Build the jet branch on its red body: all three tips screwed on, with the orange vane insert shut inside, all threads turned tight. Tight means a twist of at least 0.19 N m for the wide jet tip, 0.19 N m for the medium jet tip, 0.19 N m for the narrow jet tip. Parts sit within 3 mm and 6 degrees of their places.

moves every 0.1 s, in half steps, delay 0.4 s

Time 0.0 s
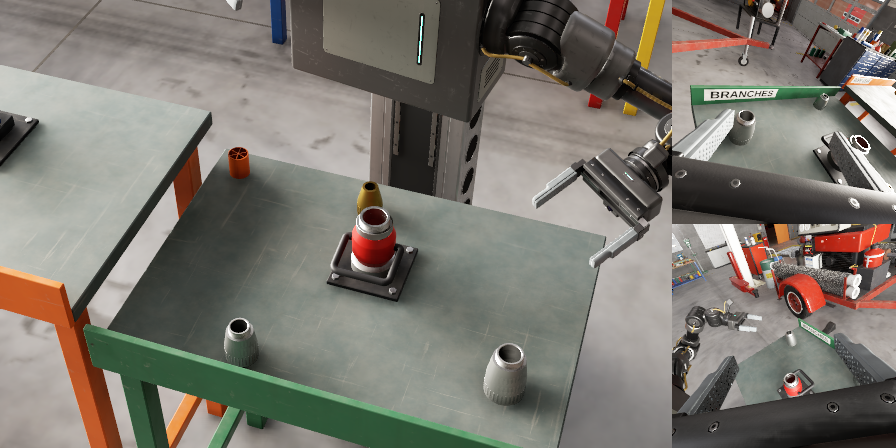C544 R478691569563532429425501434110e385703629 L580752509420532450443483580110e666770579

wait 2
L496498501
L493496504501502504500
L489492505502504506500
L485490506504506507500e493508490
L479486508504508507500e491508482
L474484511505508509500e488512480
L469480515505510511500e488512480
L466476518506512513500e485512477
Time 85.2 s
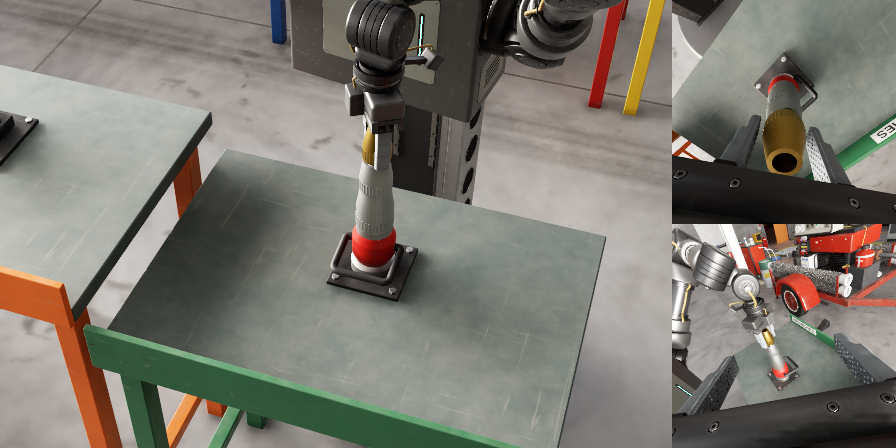C544 R453689579563532429425501434110e376714652 L515744542500600500543500410053e579664541

L498500501500508500490
L500502500502550499490e502492508
L498502501500598500490
L498502501500626500500
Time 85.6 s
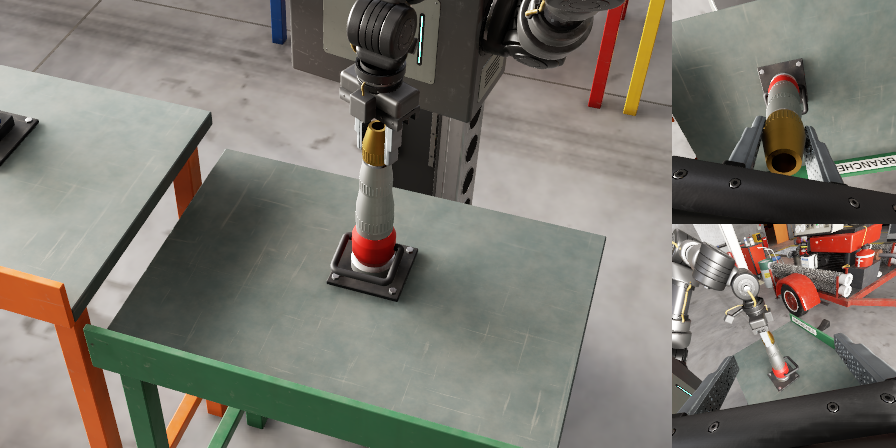C544 R453689579563532429425501434110e376714652 L516744542500600499573499431043e578665540

L498502501500630500500e501490512
L498502501500632500500
L498502501500632500500
L498502501500632500500e499488513
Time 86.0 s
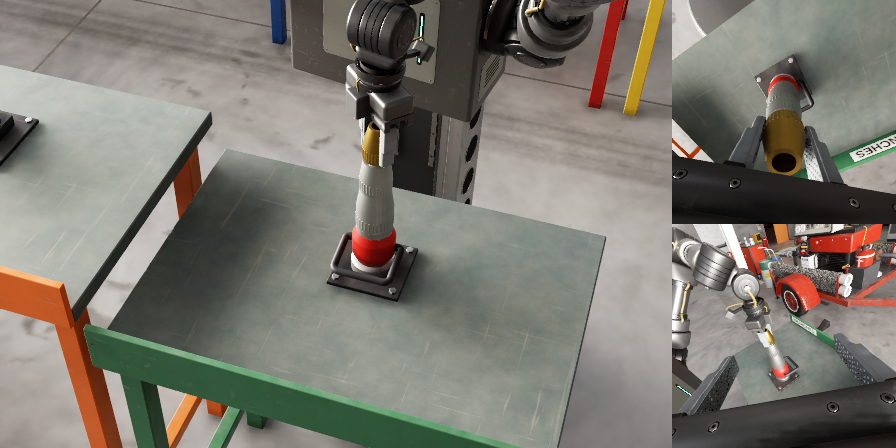C544 R453689579563532429425501434110e376714652 L516744542500600500528500404043e579664542

L498502501500632500500
L498502501500632500500
L498502501500632500500e500488515
L500502500500630500500
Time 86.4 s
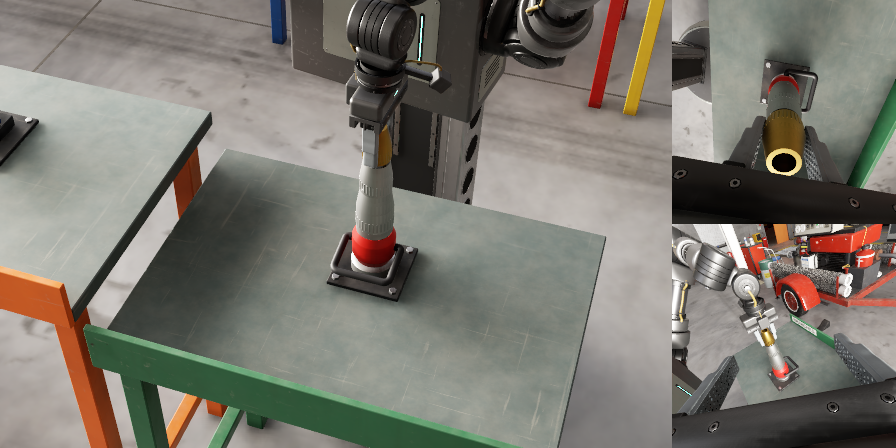C544 R453689579563532429425501434110e376714652 L516744542500600500442500418043e579662544

L500502500500632500500
L500502500500632500500e498488515
L500502500498630501500
L498502501498632501500
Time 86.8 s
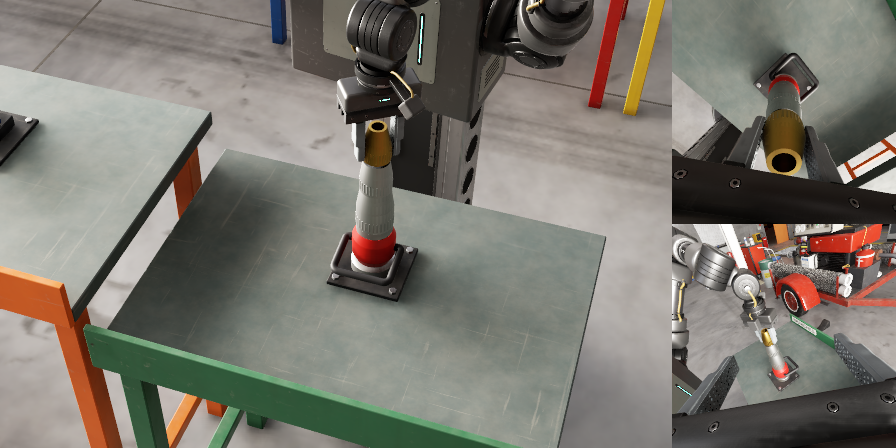C544 R453689579563532429425501434110e376714652 L516744542500600500400500494043e579659547

L498502501500632500500
L500502500500632500500e499500502
L500502500500630500500
L500502500500630500500
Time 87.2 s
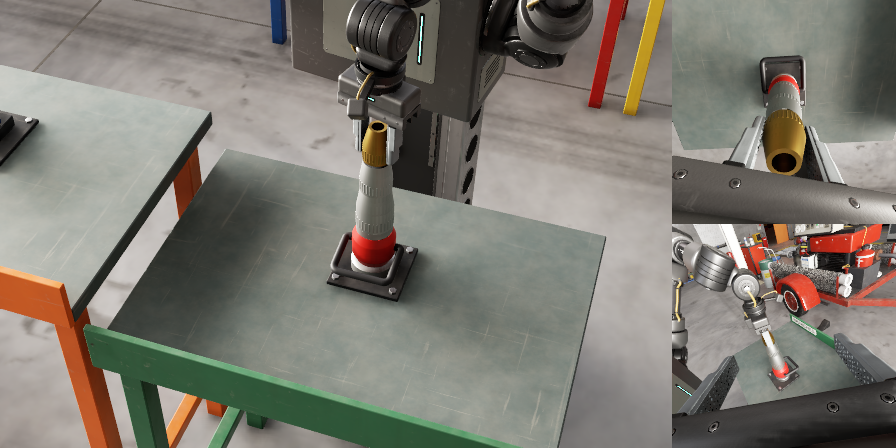C544 R453689579563532429425501434110e376714653 L515744542500600500433500574043e579657550

L500502500500632500500e498500501
L500502500500632500500e498504494
L500502500500630500500
L500502500498632501500
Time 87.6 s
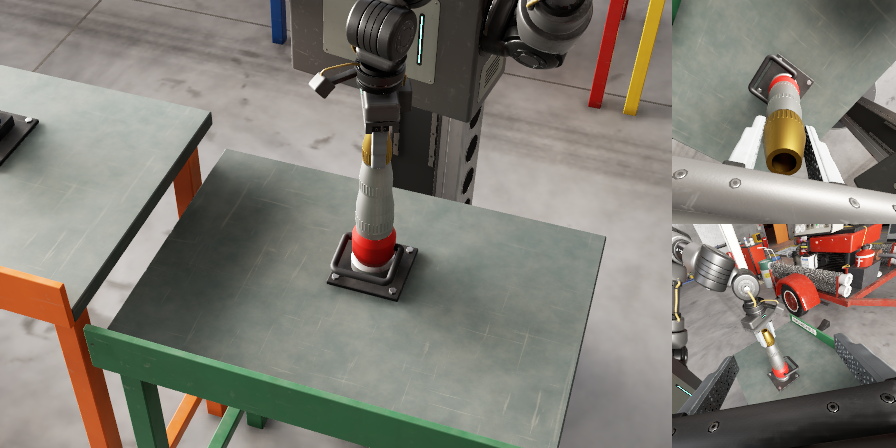C544 R453689579563532429425501434110e376714652 L515744542500600500517500599043e579656551

L500502500498632501500e501502496
L500502500500632500500
L500502500500622500500
L500502500500582500500
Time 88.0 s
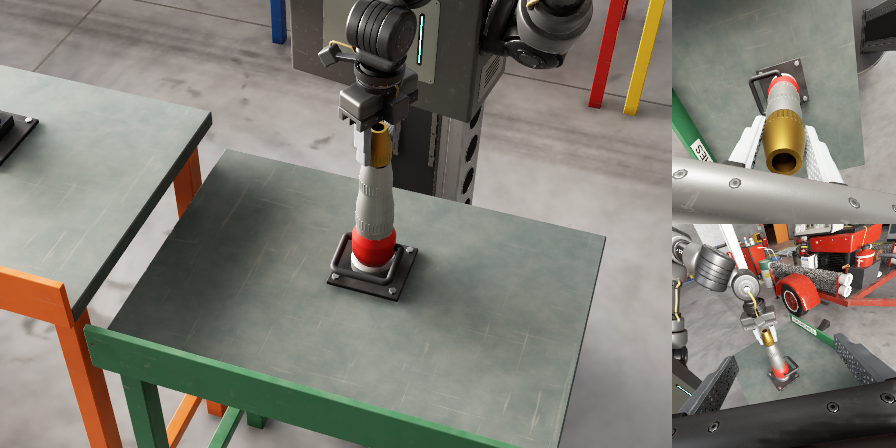C544 R453689579563532429425501434110e376714652 L516744542500600500588500548043e578656551

hold
hold
hold
L498500501500500500510
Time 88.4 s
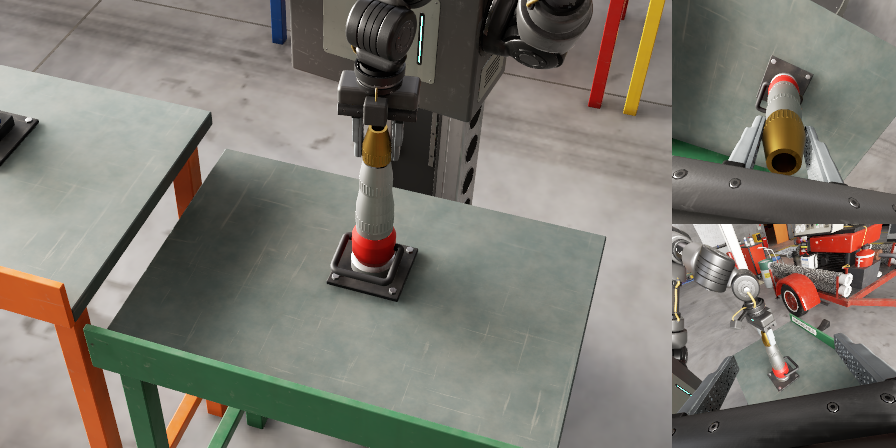C544 R453689579563532429425501434110e376714653 L516744542500600500596500472043e578656551

L498500501500500500509
hold
hold
L502500499500472500500
L502500499500424500500
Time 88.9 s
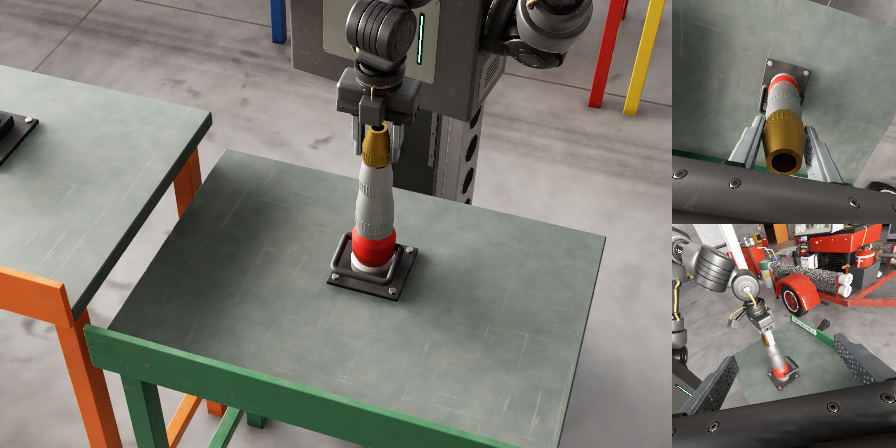C544 R453689579563532429425501434110e376714653 L515744542500600500595500469051e578656551

L500500500501386502500e505510488
L500500500501372502500
L500500500500370500500
L500500500500368500500
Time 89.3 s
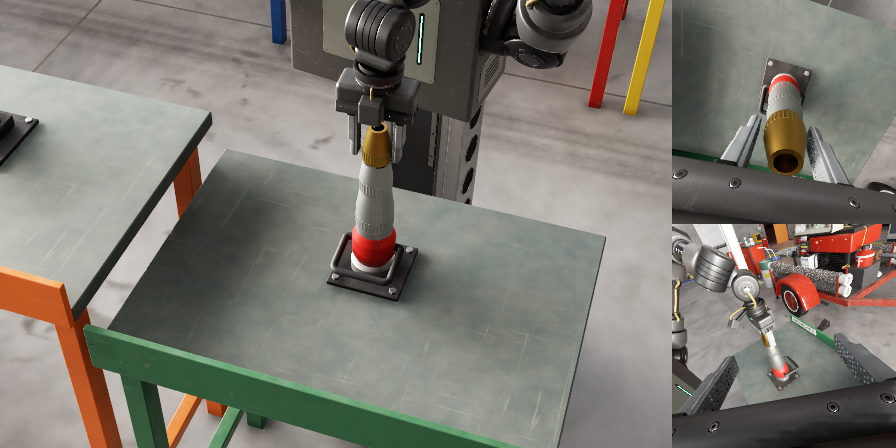C544 R453689579563532429425501434110e376714653 L515744542500600500598500481052e578657550

L500500500500370500500e501510487
L500500500500370500500
L502500499500370500500
L501500502500368500500e501510487
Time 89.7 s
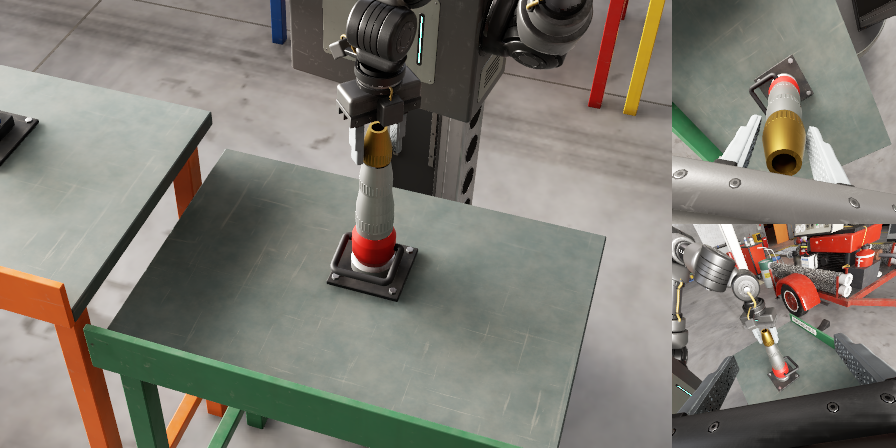C544 R453689579563532429425501434110e376714652 L515744542500600500578500563052e579659547

L500500500500370500500
L500500500500368500500
L500500500500368500500e501510487
L500500500500368500500
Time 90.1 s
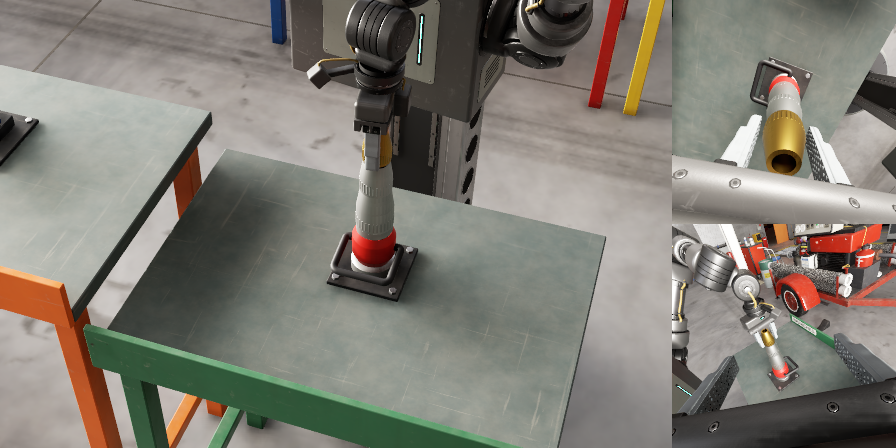C544 R453689579563532429425501434110e376714652 L515744542500600500500500600052e579662544

L500500500500368500500
L500500500500368500500e501512489
L500500500500368500500
L500500500500370500500e501502498
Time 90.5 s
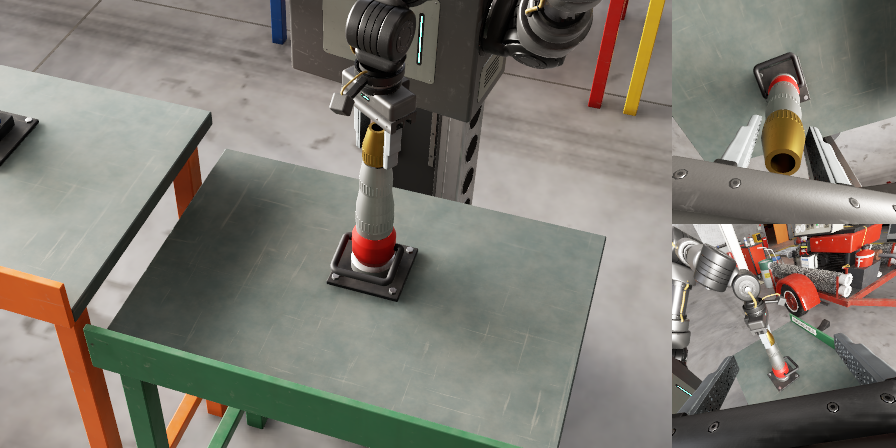C544 R453689579563532429425501434110e376714652 L515744542500600500422500562052e579663542

L501500502500370500500e502492506
L502500501500368500500
L501500502500368500500e501504496
L500500500500370500500e499502498
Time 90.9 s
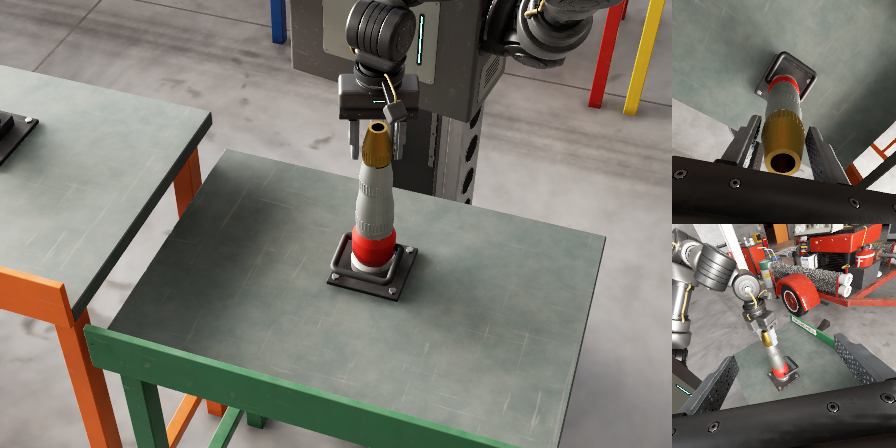C544 R453689579563532429425501434110e376714652 L515744542500600500402500478052e578666540

L499500498500370500500e500492508
L500500500500370500500
L501500502500370500500e501504496
L500500500501368502500
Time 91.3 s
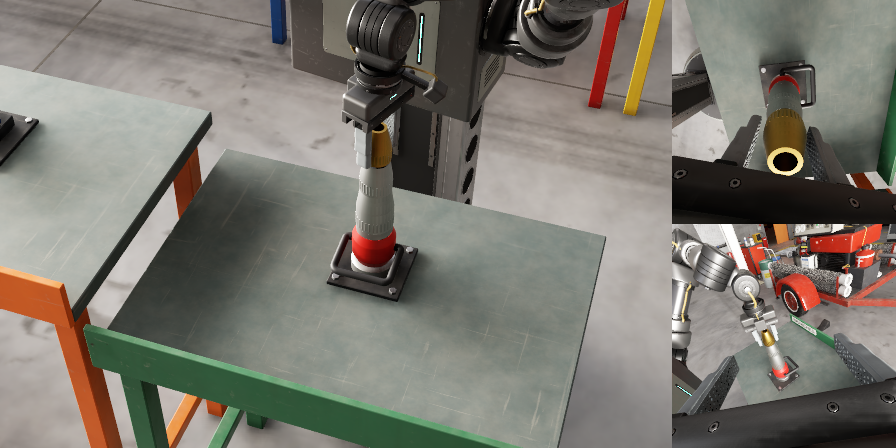C544 R453689579563532429425501434110e376714653 L515744542500600500457500410052e578665540

L501500498501394502460
L502500499500442500460
L500500500500482500460
L499500502500500500460
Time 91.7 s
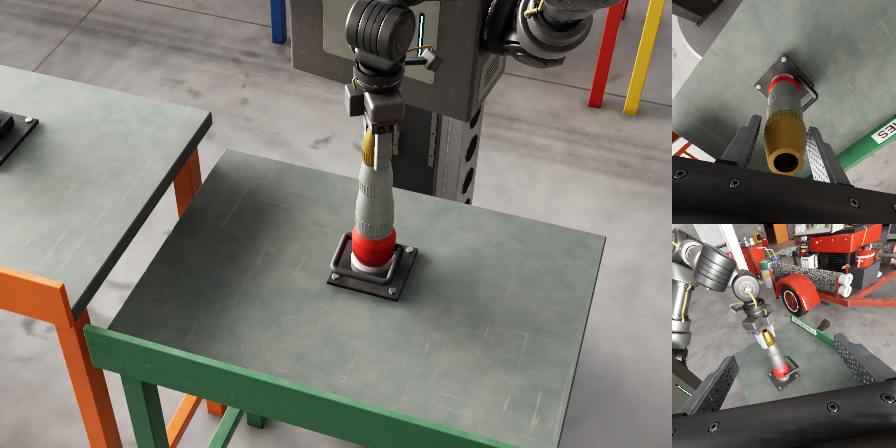C544 R453689579563532429425501434110e376714653 L515744542500600500543500410052e578666540

L500500500500502500490
L500500500500502500490
L500500500500528500490
L500500500500574500500e503490510
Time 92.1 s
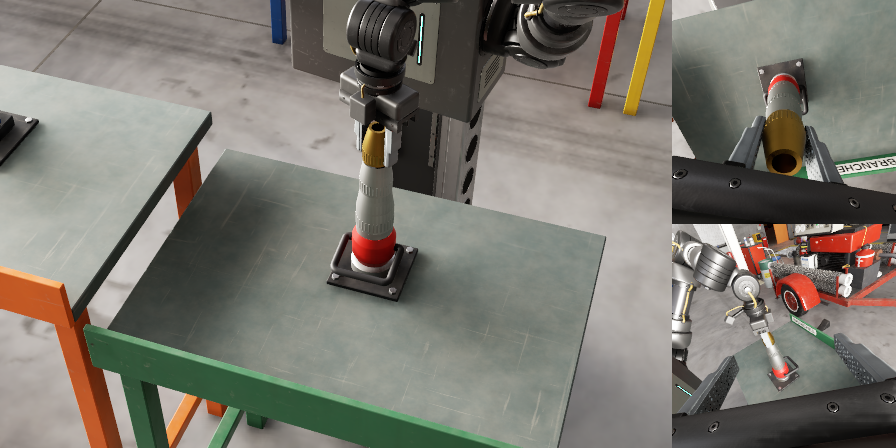C544 R453689579563532429425501434110e376714652 L515744542500600500573500432043e578667539

L500500500500612500500
L500500500500628500500
L500500500500632500500e499488513
L500500500500630500500
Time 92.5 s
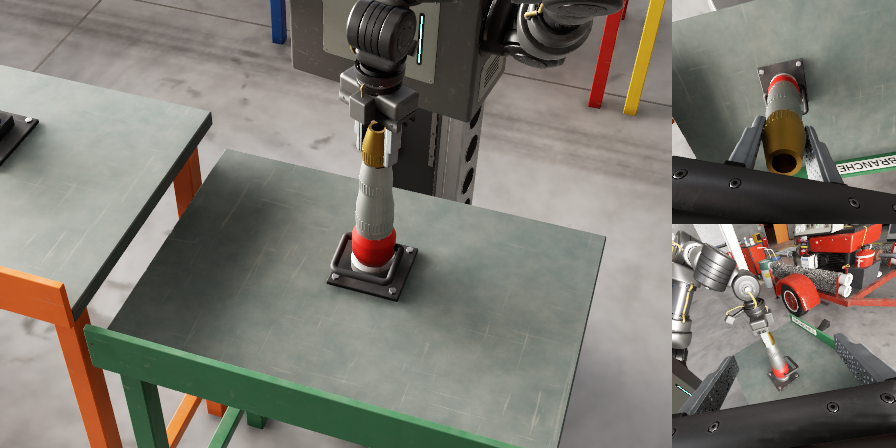C544 R453689579563532429425501434110e376714652 L515744542500600500564500423043e579666539

L500500500500632500500
L500500500500632500500e498488515
L500500500500632500500
L500500500498632501500
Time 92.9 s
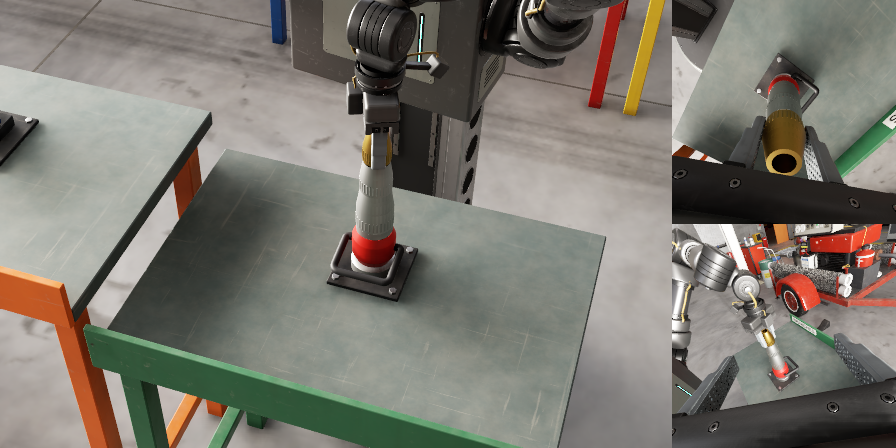C544 R453689579563532429425501434110e376714652 L515745542500600500483500401043e579664542

L500500500498632501500e498488515
L500500500498632501500
L500500500498632501500
L500500500498630501500e498486515
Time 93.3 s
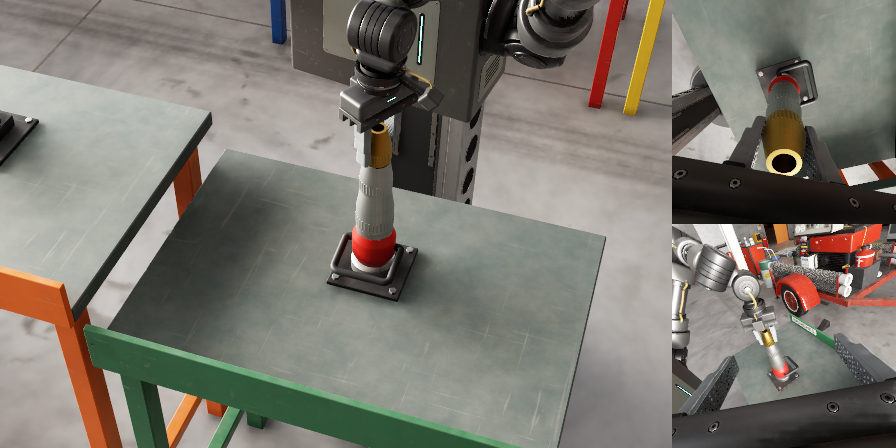C544 R453689579563532429425501434110e376714652 L515745542500600500413500451043e579662544

L500500500500630500500
L498500501498630501500
L498500501500632500500e499488517
L498500501500632500500
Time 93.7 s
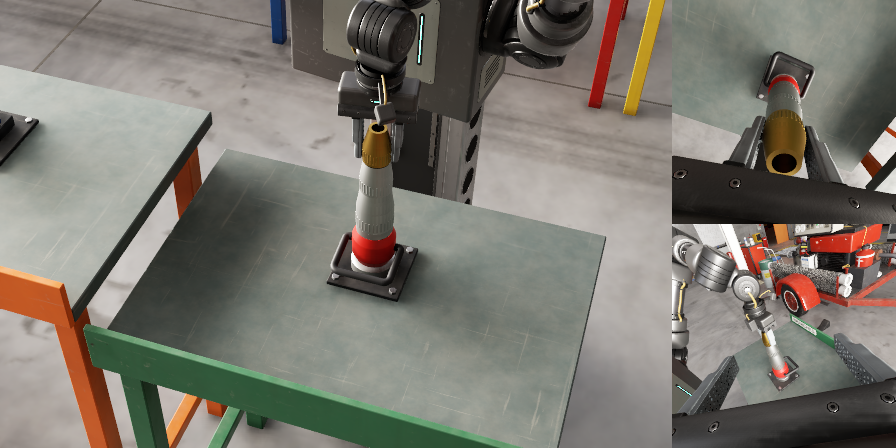C544 R453689579563532429425501434110e376714652 L516745542500600500408500539043e579659547

L498500501500634500500
L498500501500632500500e501502498
L500500500500630500500
L498500501500632500500
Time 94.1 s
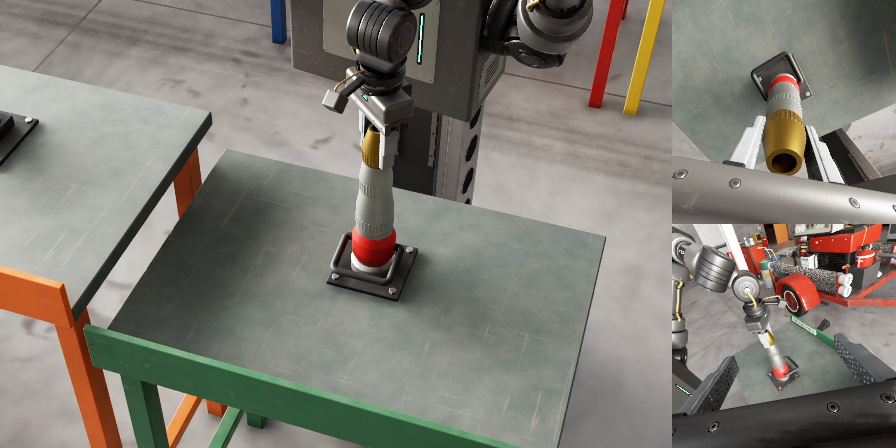C544 R453689579563532429425501434110e376714652 L516745542500600500472500596043e578657550

L498500501498632501500e501500498
L498500501500630500500
L498500501500632500500
L498500501500630500500
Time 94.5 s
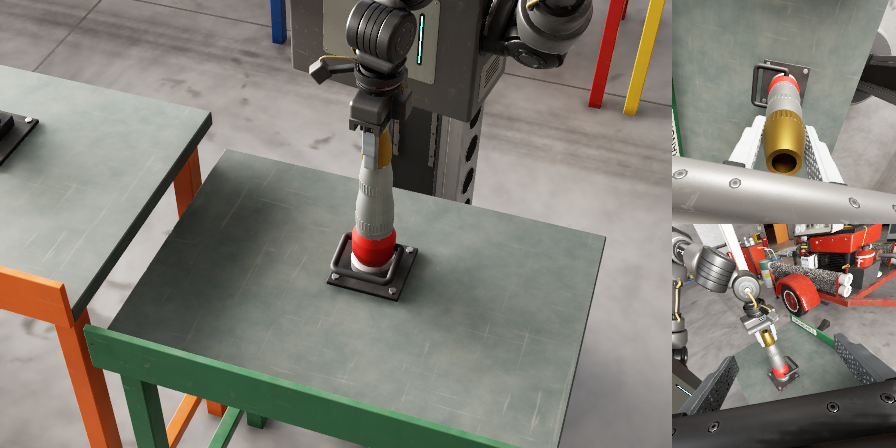C544 R453689579563532429425501434110e376714652 L516745542500600500558500581043e578657551

L498500501500604500510
L500500500500556500500
hold
L500500500500502500500
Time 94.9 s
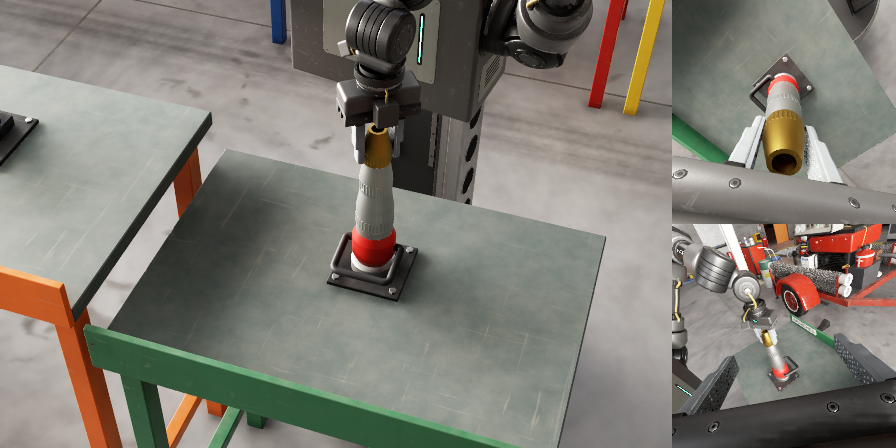C544 R453689579563532429425501434110e376714653 L516745542500600500600500505043e578656551

L500500500500472500500
L500500500501426502500
L500500500501386502500e505510488
L500500500500372500500
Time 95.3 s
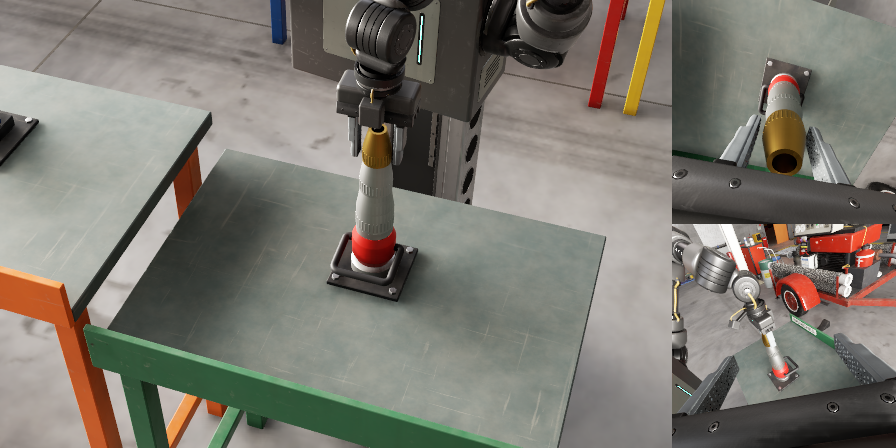C544 R453689579563532429425501434110e376714653 L515745542500600500595500470053e578656552

L501500502500368500500
L501498502500368500500
L502500499500370500500e503510487
L500500500500370500500
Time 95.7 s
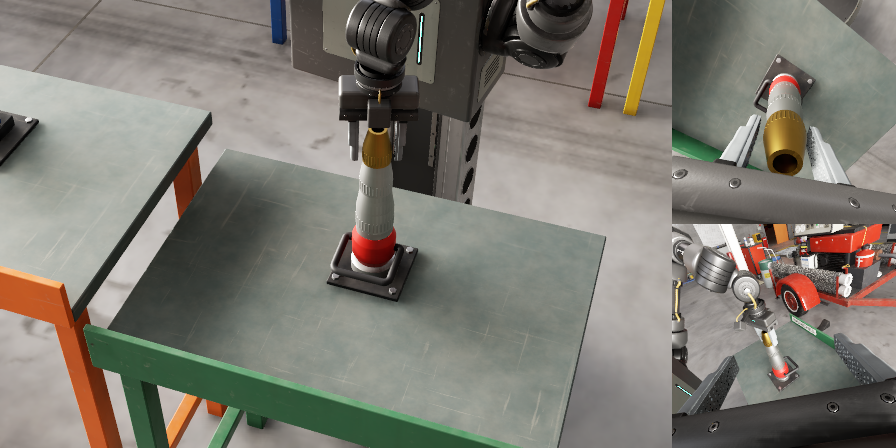C544 R453689579563532429425501434110e376714652 L515745542500600500597500522053e578657550

L500500500500378500500
L500500500500394500500e501508489
L500500500500426500460
L500500500500462500460
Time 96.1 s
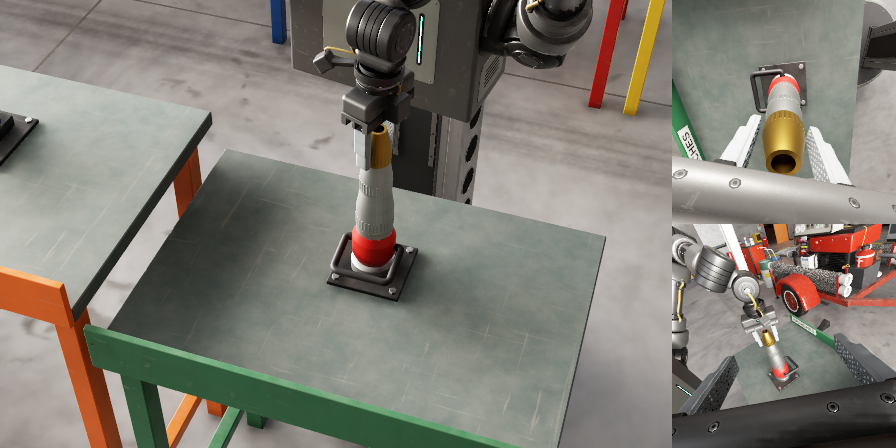C544 R453689579563532429425501434110e376714652 L516745542500600500543500590053e579660547

L501500502500488500460
L502500499500500500460
L501500502500502500490
L501500502500502500490
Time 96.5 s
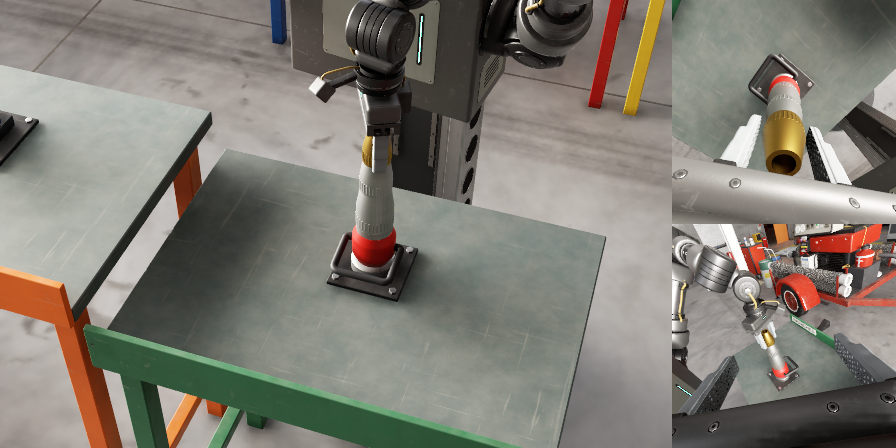C544 R453689579563532429425501434110e376714652 L515745542500600500481500598050e578661545

L501500502500528500490
L501500502500574500500
L501500502500614500500e502488514
L500500500500628500500
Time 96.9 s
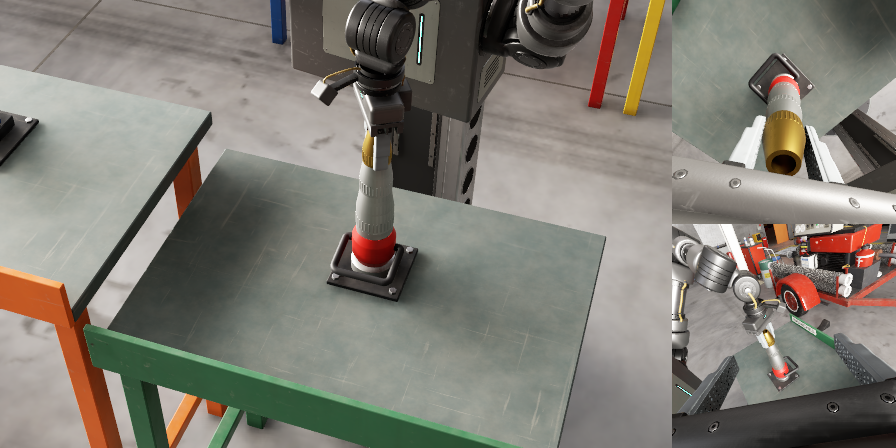C544 R453689579563532429425501434110e376714652 L515745542500600500479500598043e578661545

L500500500500632500500
L500500500500632500500
L500500500500632500500e500486516
L500500500500630500500
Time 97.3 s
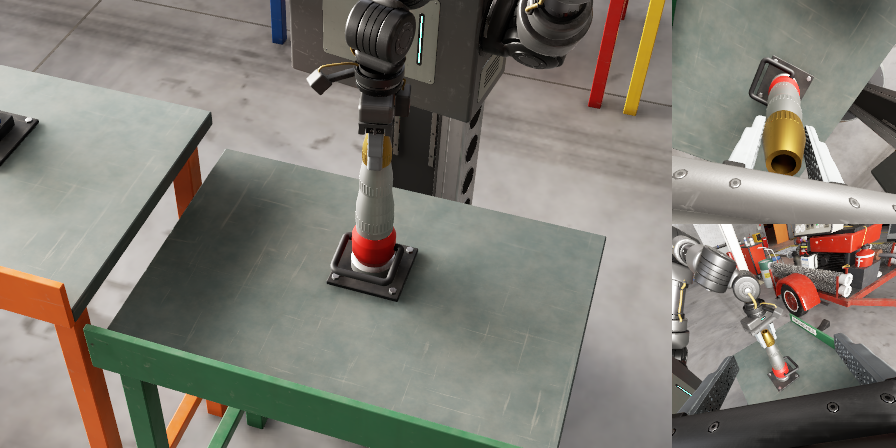C544 R453689579563532429425501434110e376714652 L515745542500600500532500595043e578659547

L500500500500622500500
L499500498500608500500
L499500498500578500500e499492513
L500500500500540500500
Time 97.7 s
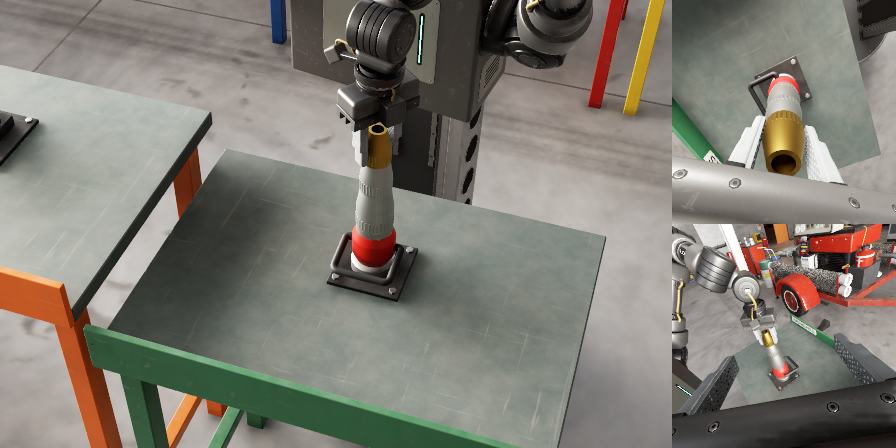C544 R453689579563532429425501434110e376714652 L515745542500600500594500535043e578657550

hold
hold
hold
L500500500500518500500
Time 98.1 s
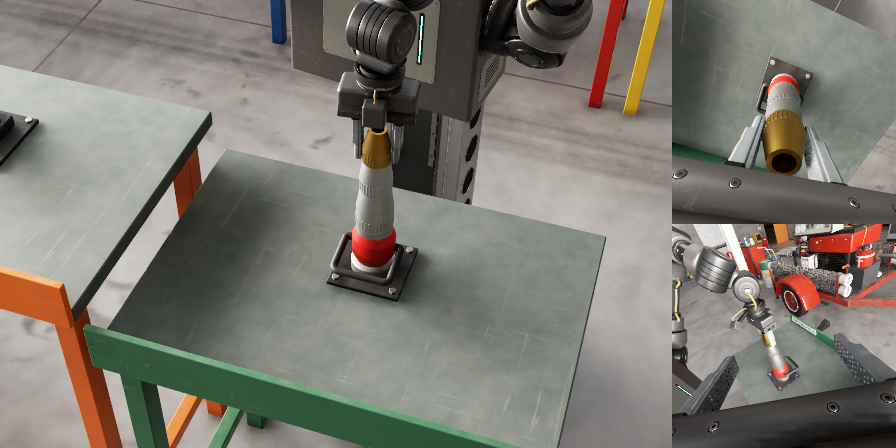C544 R453689579563532429425501434110e376714652 L516745542500600500596500473043e578656552

L500500500500530500500
L498500501500526500500
hold
hold
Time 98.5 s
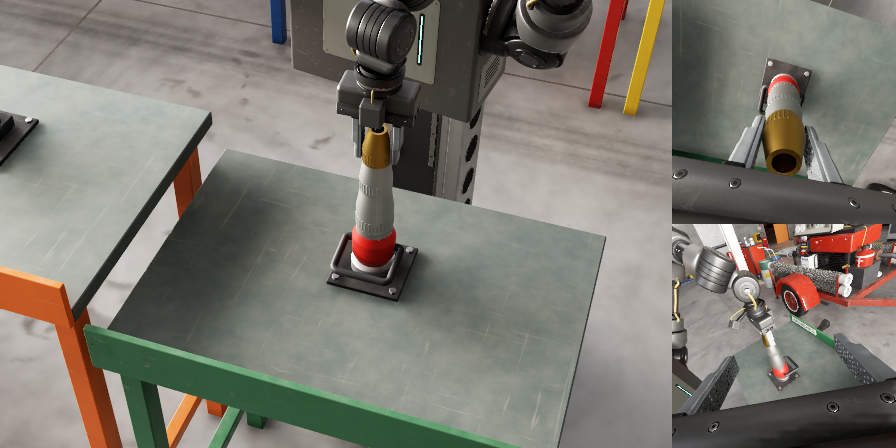C544 R453689579563532429425501434110e376714652 L516745542500600500595500470043e578656552

hold
L500500500500506500519
hold
hold
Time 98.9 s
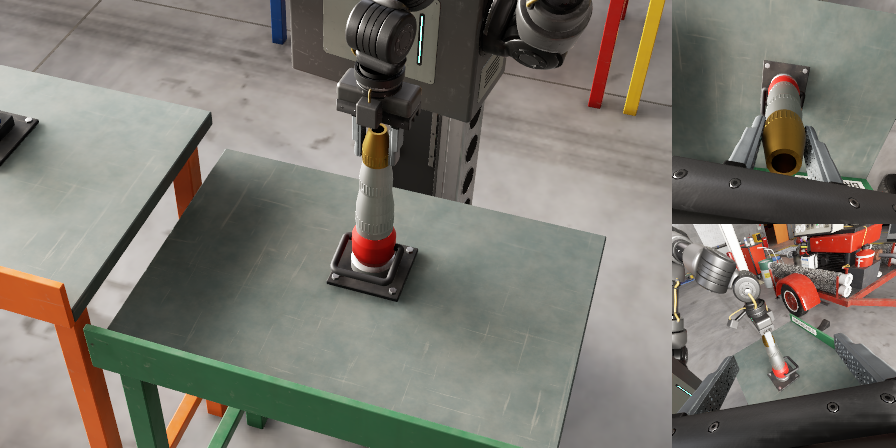C544 R453689579563532429425501434110e376714652 L516745542500600500591500459042e578656552

hold
L500496500500500500500
L500480500500494500500
L500458500500486500500
L502422501498476501500
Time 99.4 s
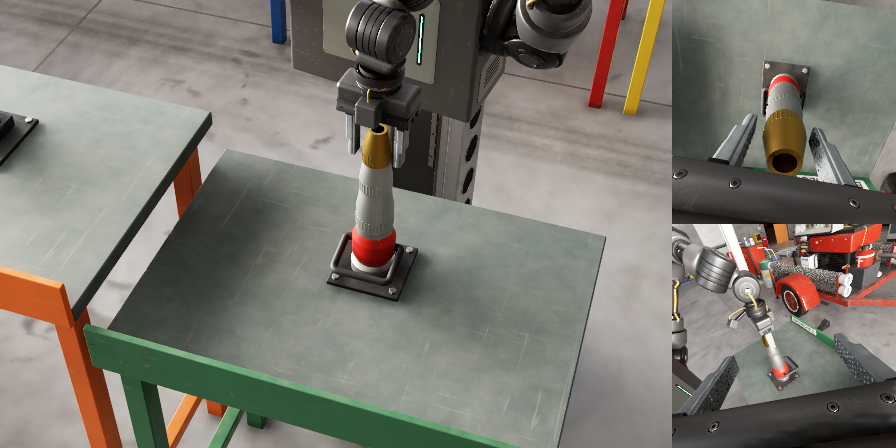C544 R453689579563532429425501434110e376714652 L515745542500600500590500457061e578656552

L508396498498464501500
L531392485495452504500
L558412469493444506500e556484528
L586456451488446508500e584510489
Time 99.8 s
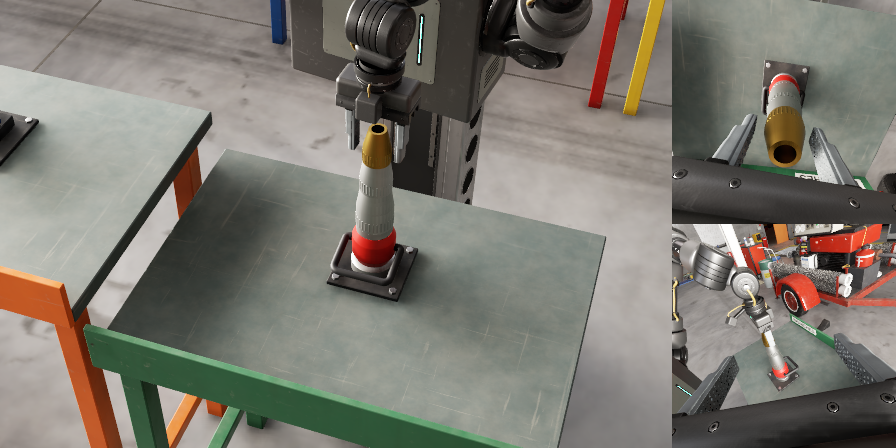C544 R453689579563532429425501434110e376714652 L515740542500600500593500462061e579653556

L602500440486450510500e601528467
L609528436484456511500
L604532440486460510500
L581526456488470508500
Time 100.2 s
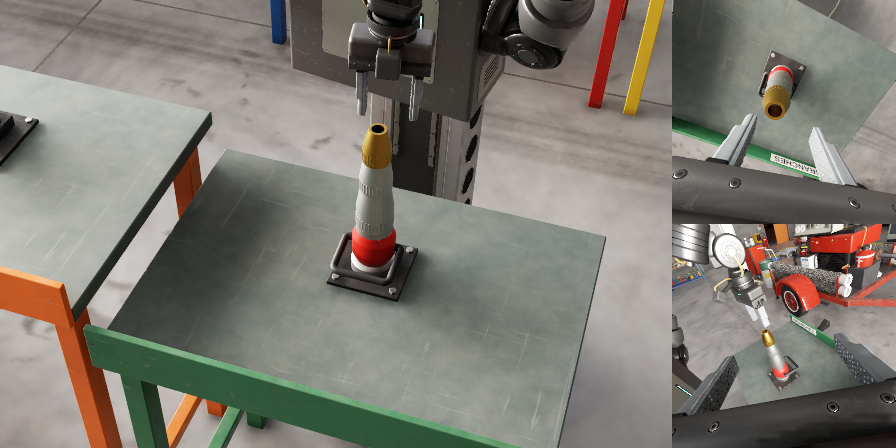C544 R453689580563532429425501434110e376714653 L523720538498600496600502494061e590650561

L554518470491480507500
L525508485495490504500
L509504493
hold
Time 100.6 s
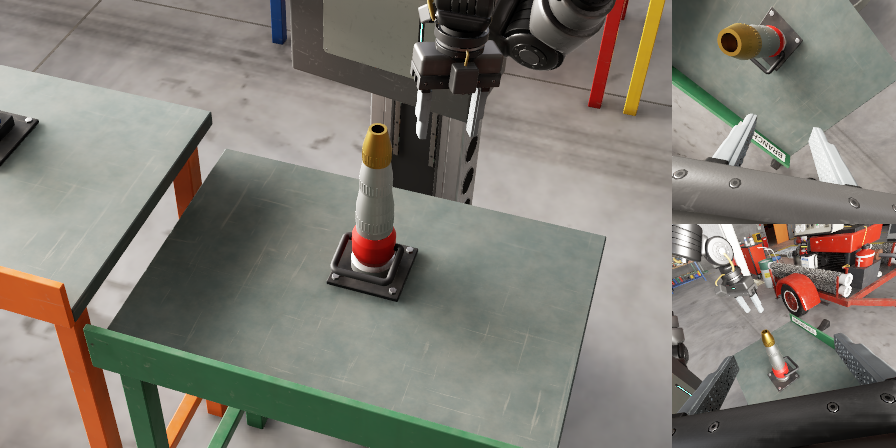C544 R453689579563532429425501434110e376714653 L543725526493599485597511523061e610657556

hold
hold
hold
hold
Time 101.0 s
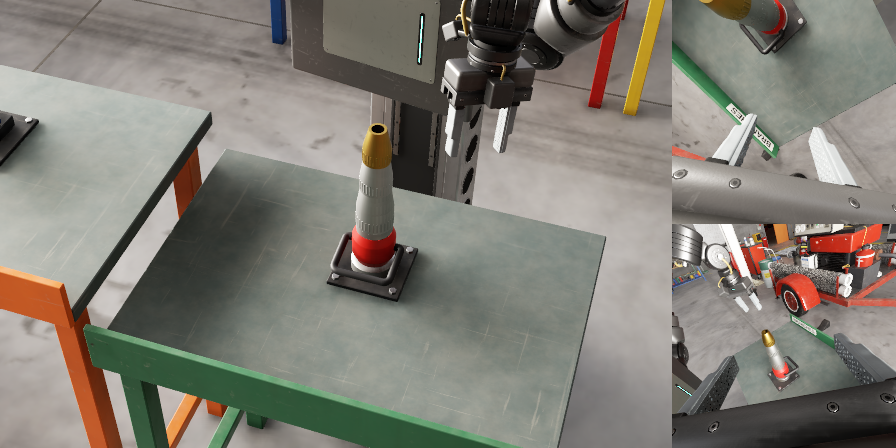C544 R453689579563532429425501434110e376714653 L548727523492598481595514529061e614659556

hold
hold
hold
hold
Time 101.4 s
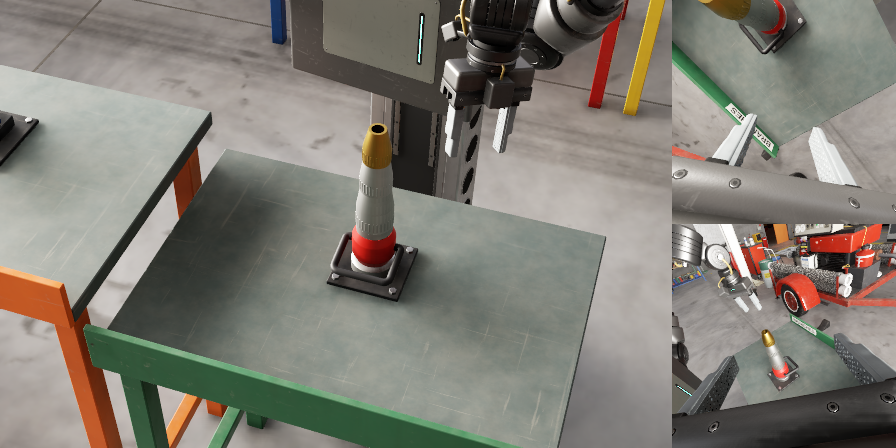C544 R453689579563532429425501434110e376714653 L548727523492598481595513529061e614659556

hold
hold
hold
hold
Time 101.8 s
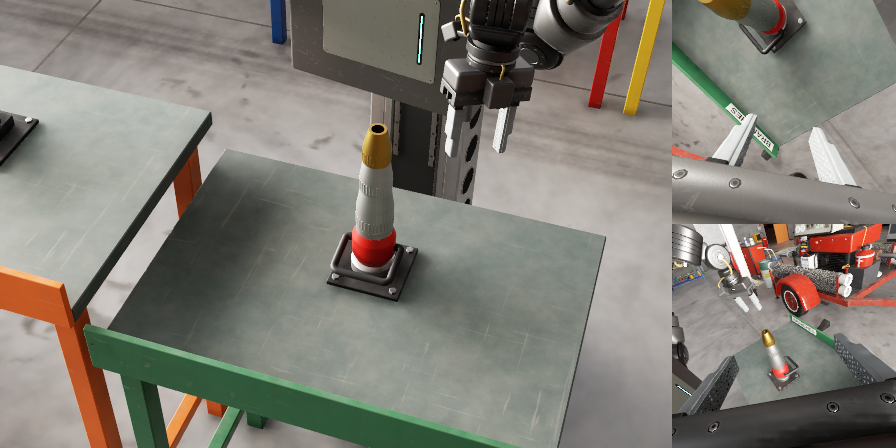C544 R453689579563532429425501434110e376714653 L548727523492598481595513529061e614659556

done
